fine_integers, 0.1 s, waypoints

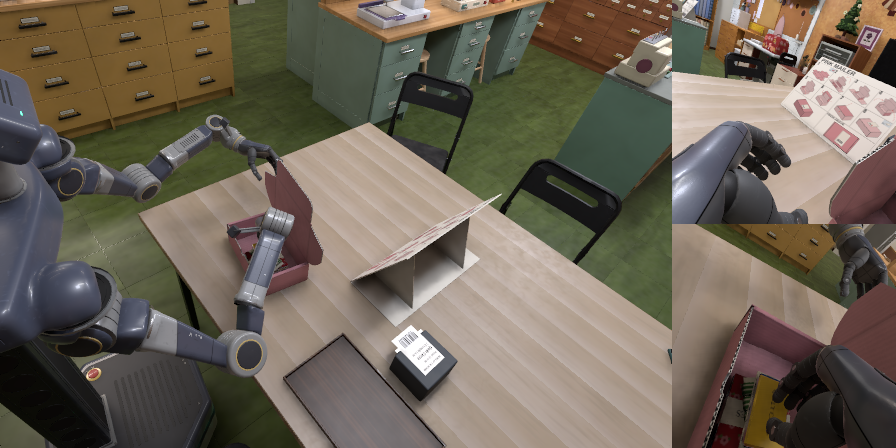R 510 14 84, 0 0 -100, 27 96 0, 15, tips 15 32 124, 21 62 125, 4 63 125, -12 63 122, -27 65 109. L 631 243 144, -7 -87 -49, -98 16 -15, 45, tips 15 -17 125, 21 -77 125, 4 -77 125, -12 -78 122, -27 -80 110. Base. Camera 197 -702 992, 43 55 -71, 85 -52 11
51029,1370,8433,-4209,-31123,36,1541,1514,3176,12424,2104,6170,12520,398,6263,12529,-1226,6337,12189,-2719,6469,10941,63050,24310,14352,13722,-17720,9730,4544,1498,-1652,12458,2082,-7686,12514,419,-7707,12526,-1244,-7758,12178,-2716,-8003,10960,0,0,0

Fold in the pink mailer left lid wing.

51087,1203,8386,-4525,-31074,42,1579,1516,3134,12433,2111,6180,12520,378,6302,12538,-1226,6247,12184,-2722,6451,10938,64389,22951,13702,14255,-16791,9677,4553,1513,-1587,12458,2079,-7703,12516,445,-7749,12521,-1241,-7763,12175,-2723,-8018,10959,10,-11,1
